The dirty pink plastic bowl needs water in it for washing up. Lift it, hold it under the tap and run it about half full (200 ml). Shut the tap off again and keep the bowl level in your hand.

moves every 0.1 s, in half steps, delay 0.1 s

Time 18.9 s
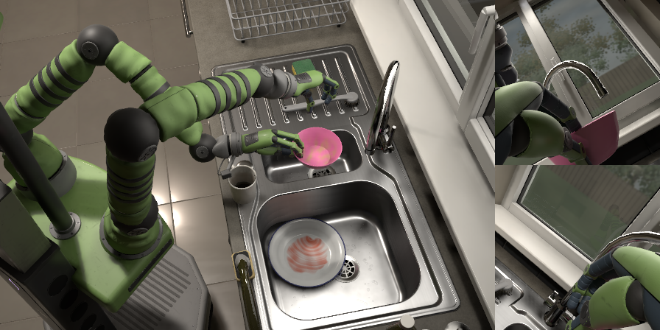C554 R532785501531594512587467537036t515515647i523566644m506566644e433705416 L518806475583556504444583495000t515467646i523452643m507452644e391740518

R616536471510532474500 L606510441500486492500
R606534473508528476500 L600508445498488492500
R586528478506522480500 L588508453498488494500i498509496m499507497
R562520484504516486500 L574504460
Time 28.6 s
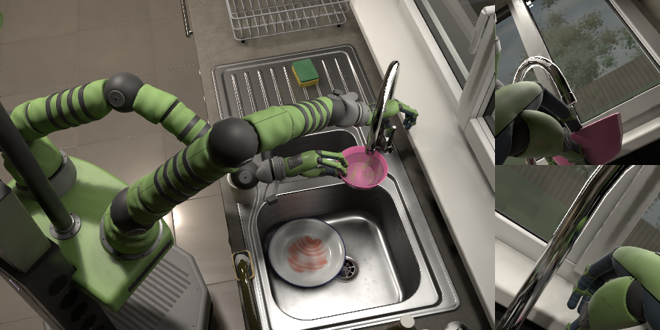C554 R586810498549587508586451515041t515511646i523567644m506567644e478728428 L543808460584554508447584488000t514467646i524453643m506451644e406762497

Rt500508500
Rt500509500
Rt500510501
Rt500511500
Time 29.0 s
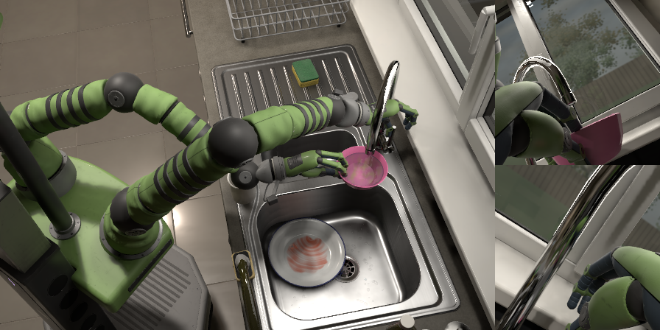C554 R586810498549587508586450515041t515511646i523567644m506567644e479728428 L543808460584554508447584488000t514467646i524453643m506451644e406762497

Rt500512500
R500496496t500513500
R494490494t500513500
R486476492t500513500
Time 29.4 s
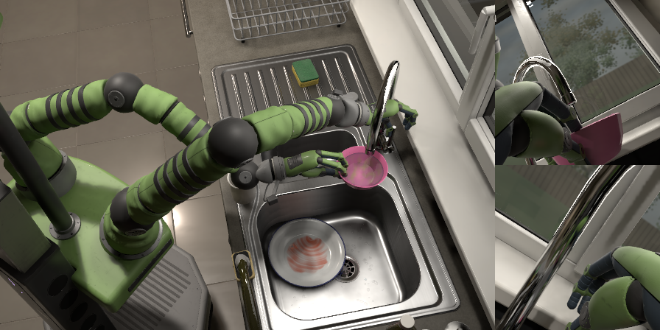C554 R586810498549587508586451515039t515513646i523567644m506567644e479728428 L543808460584554508447584488000t514467646i524453643m506451644e406762497

R474460490t500508500i500503500m500503500
R458440490t500506500
R438432492t500504500i500501500m500501500
R414428496502498500500t500491500i500505500m500505500
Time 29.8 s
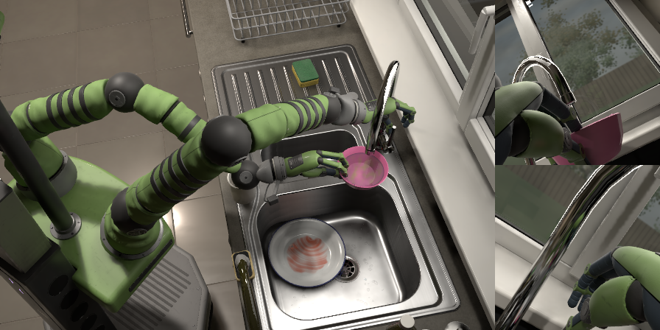C554 R584806497549587508585450515033t515521647i523569644m506569644e475725426 L544808460584554508447584488000t514467646i524453643m506451644e406761497

R394430497t500494500i500498500m500498500
R378430501500496502500t500490500i500503500m500503500
R370432503498494504500t500495500i500500499m500501500
R372436505498494504500t500491499i500507500m500507500
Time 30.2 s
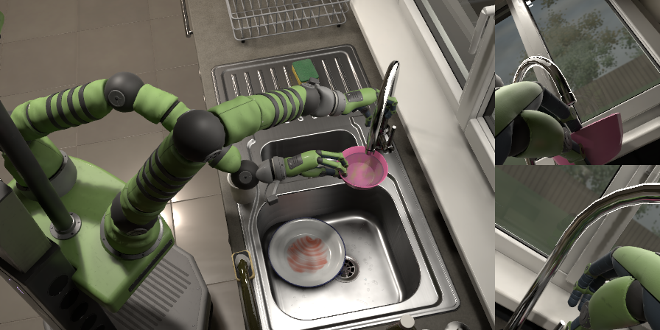C554 R567794497549587510585450515044t515512647i523571644m506571644e462716423 L543808460584554508447584488000t514467646i524453643m506451644e406761497

R382442505498494504500t500491499i500508500m500508500
R406454503500496504500t500493499
R432466502
R458480502
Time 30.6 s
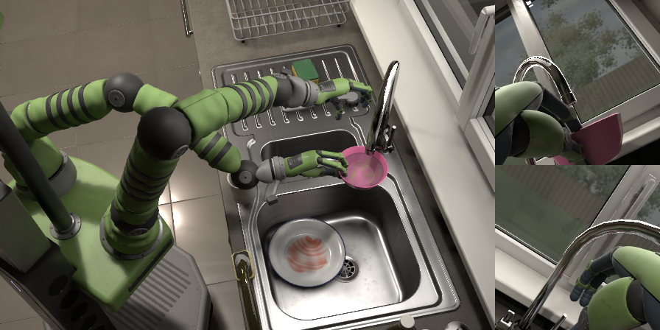C554 R550786497547588510586452518061t515503646i523579644m506579644e447709420 L543808460584554508447584488000t514467646i524453643m506451644e406761497

hold
hold
hold
hold
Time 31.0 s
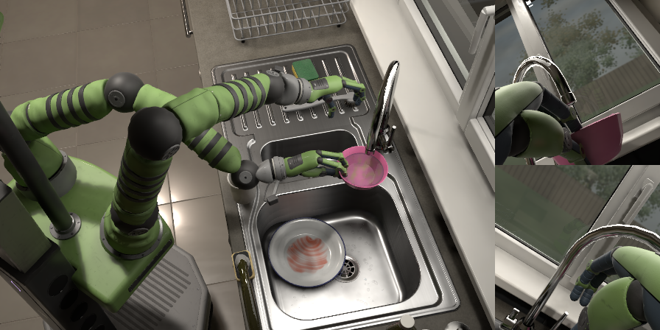C554 R547785498547588511586452518062t515502645i523579644m506580644e443708419 L543808460584554508447584488000t514467646i524453643m506451644e406762497

hold
hold
hold
hold
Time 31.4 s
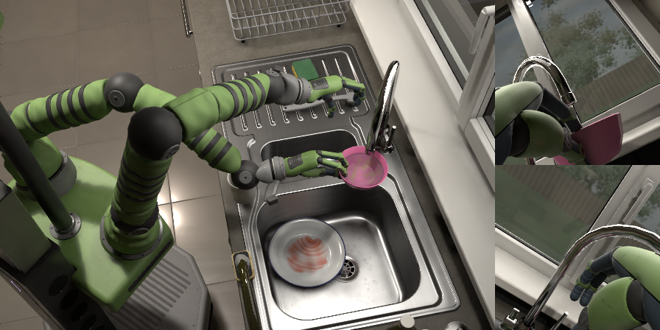C554 R546784498546588511586452519062t515502645i523579644m506580644e443708419 L543808460584554508447584488000t514467646i524453643m506451644e406762497

hold
hold
hold
hold
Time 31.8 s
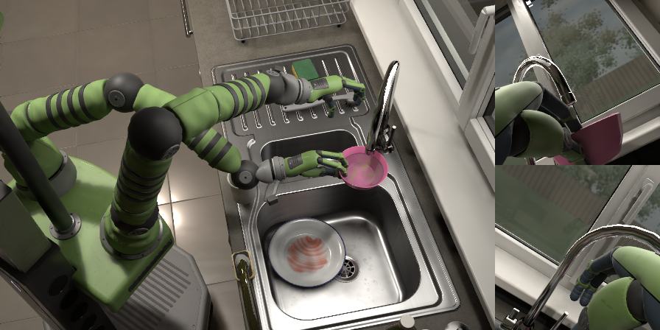C554 R547784498546588511586452518062t515502645i523579644m506580644e443708419 L543808460584554508447584488000t514467646i524453643m506451644e406761497

hold
hold
hold
hold
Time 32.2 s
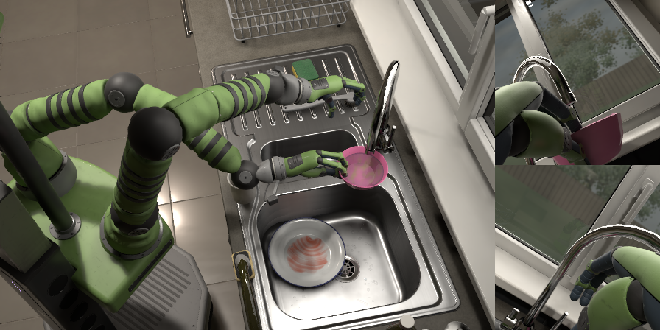C554 R547784498546588511586452518062t515502645i523579644m506580644e443708419 L543808460584554508447584488000t514467646i524453643m506451644e406761497

done
